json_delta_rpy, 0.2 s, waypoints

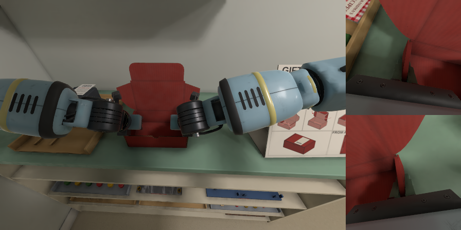R 568 -29 27, 63 2 -77, 2 -100 -1, 10. L 563 181 27, 64 2 -77, 2 -100 0, 9. Base. Camera 221 4 379, 76 4 -65, 5 -100 0

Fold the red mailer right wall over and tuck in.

{"right": {"position": {"x": 3.8, "y": -4.3, "z": -13.1}, "rotation": {"roll": -0.1, "pitch": -0.8, "yaw": -0.3}, "grip": 0.08}, "left": {"position": {"x": 1.3, "y": 0.6, "z": -8.2}, "rotation": {"roll": 0.4, "pitch": -1.4, "yaw": -0.2}, "grip": 0.00}}
